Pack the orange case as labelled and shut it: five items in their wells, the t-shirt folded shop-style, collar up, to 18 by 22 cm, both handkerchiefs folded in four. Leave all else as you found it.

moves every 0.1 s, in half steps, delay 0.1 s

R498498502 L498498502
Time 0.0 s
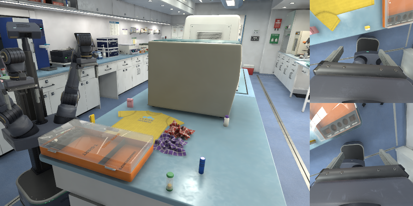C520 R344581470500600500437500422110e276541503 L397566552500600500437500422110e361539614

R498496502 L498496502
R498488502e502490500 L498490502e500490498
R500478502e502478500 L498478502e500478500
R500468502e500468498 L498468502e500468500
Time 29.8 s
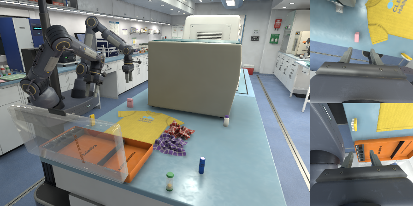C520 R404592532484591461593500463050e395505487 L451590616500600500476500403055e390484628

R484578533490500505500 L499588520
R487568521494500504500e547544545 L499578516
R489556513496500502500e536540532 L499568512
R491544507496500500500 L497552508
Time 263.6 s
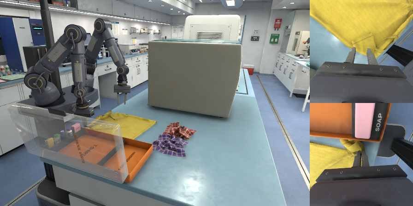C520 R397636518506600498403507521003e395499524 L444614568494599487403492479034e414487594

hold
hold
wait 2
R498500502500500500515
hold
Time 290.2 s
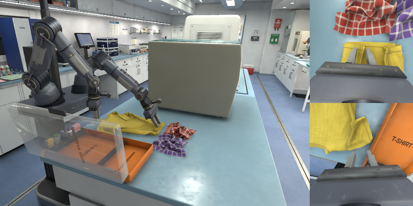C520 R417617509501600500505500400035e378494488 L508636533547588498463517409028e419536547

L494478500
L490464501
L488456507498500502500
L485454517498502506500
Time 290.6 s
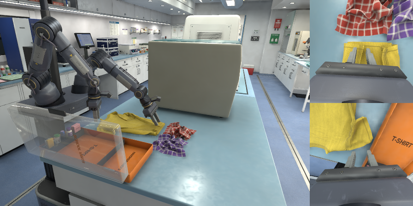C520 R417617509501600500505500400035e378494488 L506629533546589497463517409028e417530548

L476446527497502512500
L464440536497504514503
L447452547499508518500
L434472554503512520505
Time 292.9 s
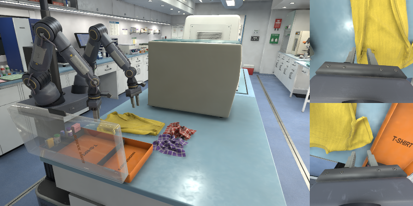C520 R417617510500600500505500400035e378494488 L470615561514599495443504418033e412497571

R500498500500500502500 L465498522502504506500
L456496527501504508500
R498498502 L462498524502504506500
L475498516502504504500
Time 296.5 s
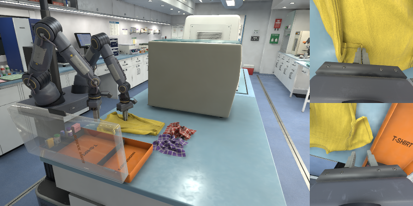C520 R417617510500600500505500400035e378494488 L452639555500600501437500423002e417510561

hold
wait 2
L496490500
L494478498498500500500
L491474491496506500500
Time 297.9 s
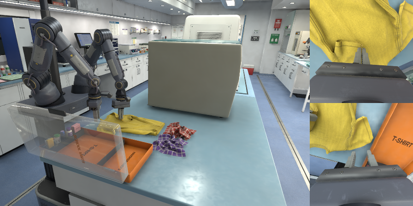C520 R417617510500600500505500400035e378494488 L443634546495599486415489449002e421503572

L477512480490522501500
L481510485492516501500
L487506489494510500500
L492502495498506500500
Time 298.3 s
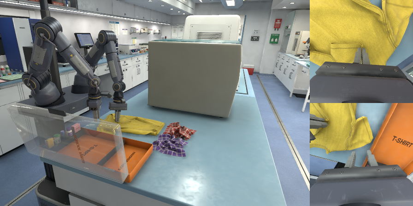C520 R417617510500600500505500400035e378494488 L439636542493598481408486463002e425505574

L496500500
hold
hold
L492500501498512498500
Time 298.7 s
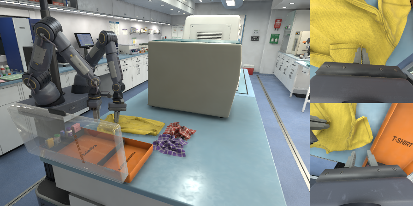C520 R417617510500600500505500400035e378494488 L438637541492598480407486466002e425506574

L484500499498522496500
L482500499498526494500
L482498499498526494500
L488498499498516498500
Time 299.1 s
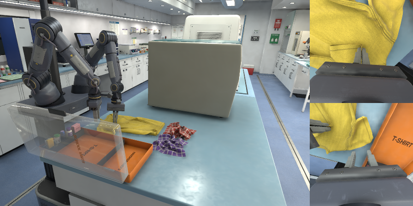C520 R417617510500600500505500400035e378494488 L435637541492598481402489482002e425505574

hold
L498500502500500500500
hold
hold
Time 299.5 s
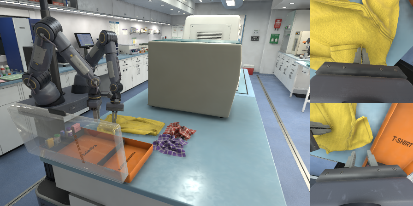C520 R417617510500600500505500400035e378494488 L435637541492598481402489484002e425505575

hold
L500502500500500500510
L500504500500500500522
hold
hold
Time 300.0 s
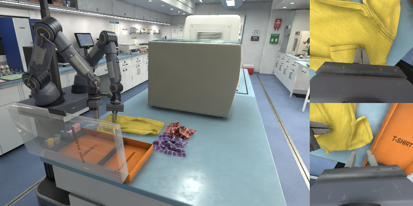C520 R417617510500600500505500400035e378494488 L435637541492598481402489484010e426506574

hold
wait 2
L498498502
L498488504
L500476506500500500503
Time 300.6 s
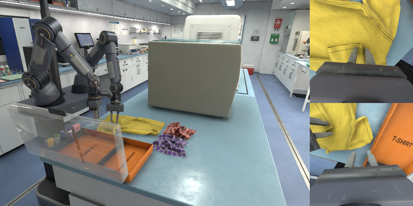C520 R417617510500600500505500400035e378494488 L435637541492598481402489484024e425505575

R498498502498508500500 L501464512
R500498502498516500500 L503452518500500500504
R500498502500524498500 L504444528
R500500502500530498500 L504442538498504500500e471456542
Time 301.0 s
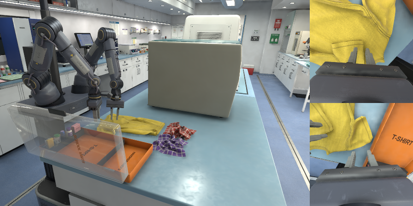C520 R417617510500600500497500400035e379493489 L435629544492598481402489484028e421497581

R498500502500534500500 L503454542496508500500e485464551
R498502502500534500497 L501466544494510500500
R500504500500534500500 L503474546492512499500
R500506500500532500500 L501480548492512499500
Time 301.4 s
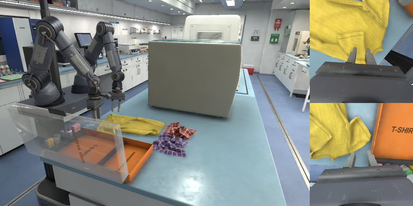C520 R417618510500600500472500404035e380493492 L436619553491597477401489490028e419491594

R500508500500532500500 L501482548492512499500
R498508500500532500500 L499484550492512499500
R498510500500534500500 L499486552494512500500
R500510502500534498500 L499488552494512498500
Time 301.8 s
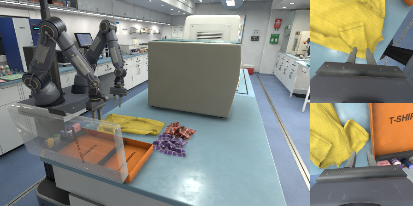C520 R417620510500600500449500414032e382493495 L437616564489595472401489500028e420489608

R500512500500532498500 L499492552492512499500
R498512500500532500500 L500496554492512499503
R500514500500534500500 L500498560492512499500
R500514498500534500500 L500498566492510499500
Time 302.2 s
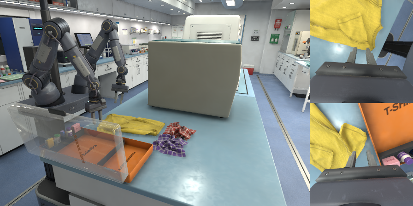C520 R418623509500600500427500432032e385494498 L437614577487594468401490511028e420489621

R498516500500534500500 L499498570492510499500
R498518500500534500497 L500498568492510497500
R498524500500532500500 L498498558492510497500
R498530500500530500500 L497498546494510500500
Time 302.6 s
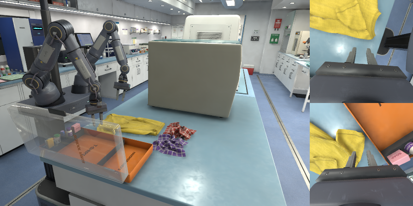C520 R418627509500600500413500450031e389496501 L437614590486592463402492518031e418490633

R498538498500524500500 L500498526496506500500
R498542498500516498500 L499500510498504500500
R498542498 L498500502
R498532500
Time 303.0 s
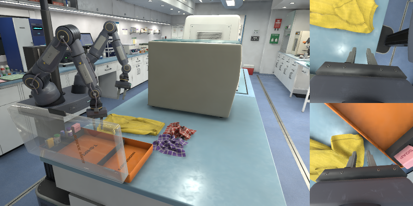C520 R418635509500600500406500465029e396503504 L437614595484591461403493523031e417490636

R498518500
R498506500
hold
hold
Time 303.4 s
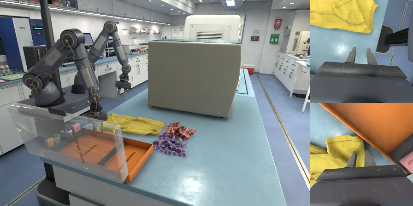C520 R418639509500600500407500464029e398505505 L437614595484591461403493523031e417490636

R498498500500500500493
hold
hold
hold
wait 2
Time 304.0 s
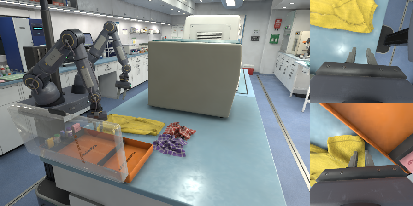C520 R418639509500600500407500464022e398504505 L437614595484591461403493523031e417490636

R498500500500500500490
R498500500500500500490
R498498500500500500503
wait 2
R498500500500500500497
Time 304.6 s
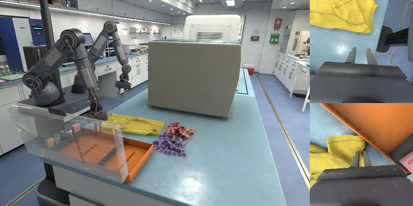C520 R418639509500600500407500464012e398504505 L437614595484591461403493523031e417490636

hold
hold
hold
hold
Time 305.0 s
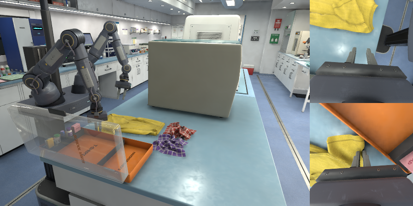C520 R418639509500600500407500464008e398505505 L437614595484591461403493523031e417490636

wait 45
R498498500500500500495
hold
hold
hold
hold
hold
hold
hold
hold
hold
hold
hold
hold
R498500498
hold
L496500498
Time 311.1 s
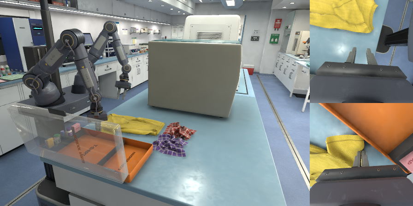C520 R418639509500600500407500464002e398505505 L437614595484591461403493523031e417490636

hold
hold
L498498500
R496496498
R498486500500496500500
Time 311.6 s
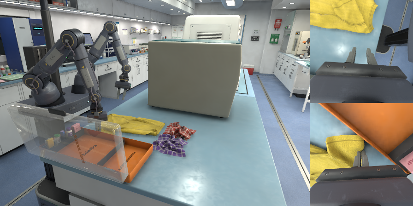C520 R418639509500600500407500464002e397504505 L437614595484591461403493523031e417490636

R500474502500494500500
R501462508500490500500
R501454512500484500500e467470488
R503452518500476500500
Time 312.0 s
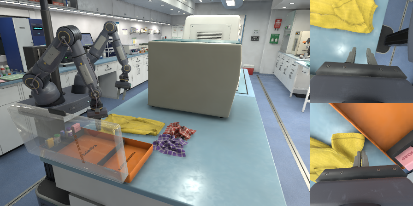C520 R418631511500600500410500457002e392499503 L437614595484591461403493523031e417490636

R505456520500470500500
R506460526500468500500
R508464531500468500500
R508470531500468500500
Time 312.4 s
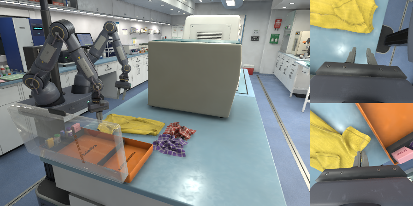C520 R420622517500600499424500435002e386494503 L437614595484591461403493523031e417490636

R508476527500468500500
R508478527500466500500
R508480529502466500500
R508484531502468500500
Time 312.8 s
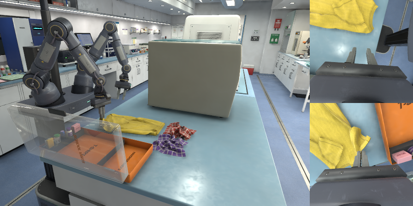C520 R422618522500600500440500420002e385493503 L437614595484591461403493523031e417490636

R508488529500468500500
R508494529500468500500
R508496531500468500500
R508498531500466500500
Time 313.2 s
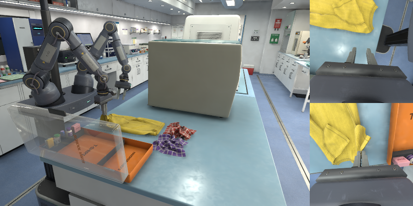C520 R425616530500600500464500407002e386494504 L437614595484591461403493523031e417490636

R508502531500466500500
R508504531500468500500
R510502531500470498500
R510504533500466498500
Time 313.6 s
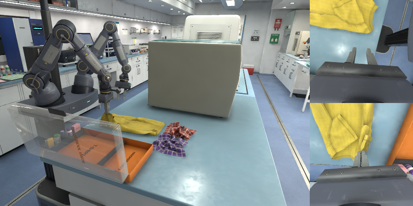C520 R427617537500600500488500401002e390496506 L437614595484591461403493523031e417490636

R510506533500468500500
R512508535500468500500
R512510535500468500500
R510516537502466500500
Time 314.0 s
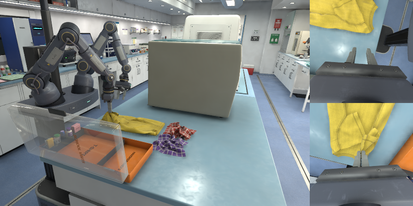C520 R430619543500600499510499400002e394500509 L437614595484591461403493523031e417490636

R512522537502466500500e529530510
R512528535500468498500e531534512
R512530533500470498500e531534518 Le502498494
R510534531500474500500e531534520
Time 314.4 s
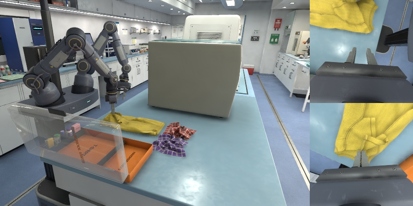C520 R433625551500600500534500406002e401507512 L437614595484591461403493523031e417490635

R508538527500478500500
R505538518500482498500
R503534512500486498500
R502526504
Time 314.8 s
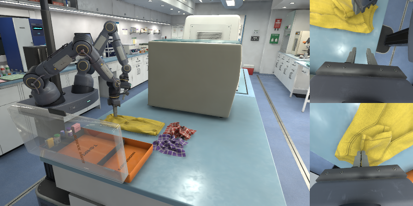C520 R435633556500600500547499411002e406513516 L437614595484591461403493523031e418490635

R500518502502496500500
R500508500
hold
hold
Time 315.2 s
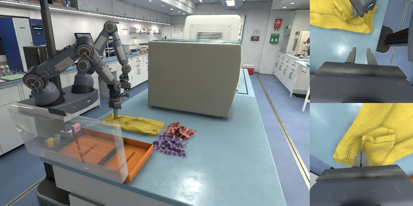C520 R435636556500600500548500412002e407515516 L437614595484591461403493523031e418490635

hold
R496498504498494500500
R493498508498486500500
R489498511500480500500
R487498511500476500500
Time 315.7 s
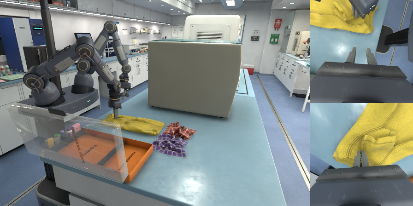C520 R434636558500600500556500417002e407516517 L437614595484591461403493523031e418490635

R487498513500472500500
R487496515500474500500
R489498511500480500500
R494498506500488500500
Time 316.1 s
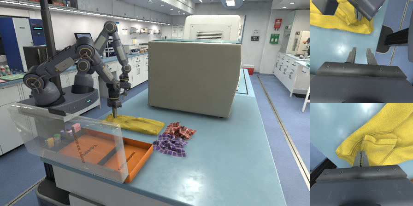C520 R432635561500600499570500428002e407516518 L437614595484591461403493523031e418490635

R496498502500494500500
hold
hold
R498502498500500498510
R498502498500500500522
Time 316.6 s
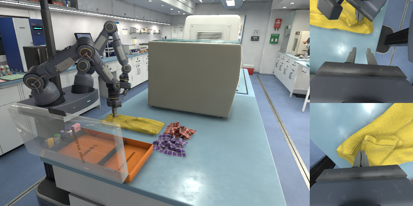C520 R432635561500600499572500430002e407516518 L437614595484591461403493523031e418490635

R496502500500500500500
hold
hold
R498498498
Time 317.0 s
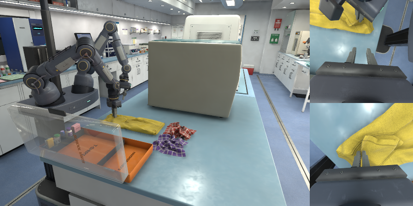C520 R432636561500600499572499430019e408516519 L437614595484591461403493523031e418490635

hold
R498496498
R498488500
R498474500500502500503
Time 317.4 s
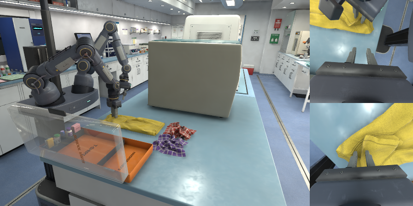C520 R432635561500600499572499430024e407515518 L437614595484591461403493523031e418490635

R496460496500508500500 L502498498
R493450491502516500504 L506498496
R489444487502526500500 L511498493500498500500
R487446483502534500500 L515498491500496500500
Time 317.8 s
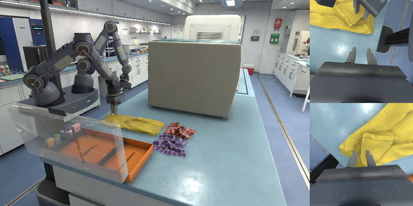C520 R431627560500600500565500424028e402508515 L438614595484591461403492523031e418490635

R487460481502538500500 L519498489502490500500
R485476479502536500500 L523498487506484500500
R483484477502536500500e481482485 L527498486506482500500
R484484475502536500500 L527498486506484500500
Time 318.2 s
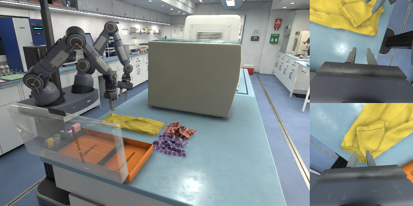C520 R429619556501600501542501409028e397502512 L443614593487592462401492514031e420491632

R482486473500538500500 L529496484506482502500
R482488473500538500500 L529496482506482502500
R484490475502536500500 L531496482506482500500
R484492475502536500500 L531496480506484500500
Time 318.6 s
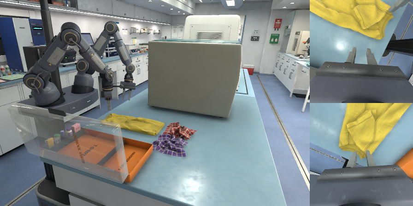C520 R425616550501600502515502401028e392497510 L450614589490593465401490500031e422491627

R484494475502536500500 L532496478506484500500
R483494477502538500503 L532496478506482500500
R487496481502536500500 L531496480506482500500
R487496483502536502500 L531498480506482500500
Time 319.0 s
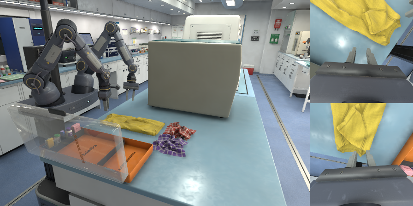C520 R422615545502600503483504401028e388494509 L459613584494595469402489485031e423491621

R489498487502536502500 L530498478504482500500
R489498489502538500500 L530498478504482500500
R489498491502538500500 L530500476504480498500
R491500491502536502500 L532500472504480496500e507506456
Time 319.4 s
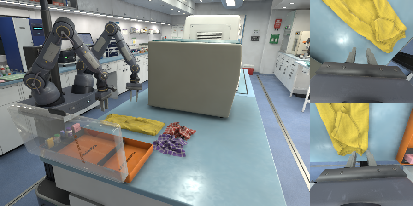C520 R420615543502600504460505409031e385492510 L465613580497596471404489473031e425493614

R491500491502536502500 L530502470504480498500
R491500491502536500500 L530502468504480498500
R490498493502536500500 L530502468504480496500
R490498493502538502500 L528502468504480496500
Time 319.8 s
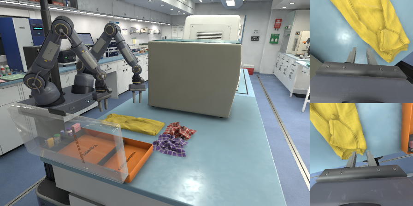C520 R419615541502600505436505423031e384490512 L472614573503597474410492458031e427494604

R492498493502536502500 L526502468504480498500
R492500495502536502500 L526502466504478498500
R492500495502536502500e496498502 L524504468504478496500
R492498497502536500500e496498502 L522504469504480496500
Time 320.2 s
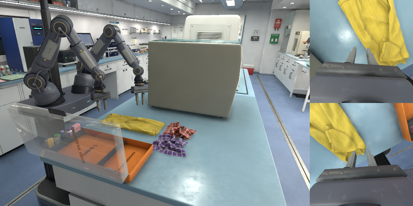C520 R417615540502600506417505444031e382489514 L478615566508597478417495444031e427497594

R494498498502538500500e496496506 L518504471504480498500
R496500500504538502500 L516504473504480498500
R496500502504536502500 L516504475502482496500
R496500502504536502500 L514506473500482496497
